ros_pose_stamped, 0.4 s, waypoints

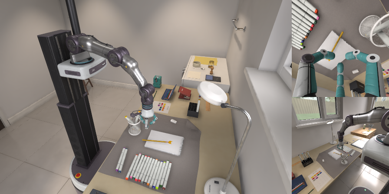R 514 -97 136, 0 0 -100, -18 98 0, 25, tips 0 -20 110, 17 10 110, -16 9 110. Camera 765 -816 795, -29 80 -52, 94 33 -2
pose: {position: {x: 0.5143, y: -0.0971, z: 0.1357}, orientation: {x: -0.089, y: 0.996, z: -0.001, w: 0.002}}
gripper: {position: 0.0252}
thumb: {thumb_x: 0.0000, thumb_y: -0.0201, thumb_z: 0.1105}
index: {index_x: 0.0165, index_y: 0.0096, index_z: 0.1103}
middle: {middle_x: -0.0162, middle_y: 0.0094, middle_z: 0.1104}

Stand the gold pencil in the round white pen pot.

pose: {position: {x: 0.5157, y: -0.0979, z: 0.1261}, orientation: {x: -0.102, y: 0.995, z: -0.001, w: 0.002}}
gripper: {position: 0.0269}
thumb: {thumb_x: 0.0000, thumb_y: -0.0201, thumb_z: 0.1115}
index: {index_x: 0.0176, index_y: 0.0105, index_z: 0.1113}
middle: {middle_x: -0.0172, middle_y: 0.0104, middle_z: 0.1114}
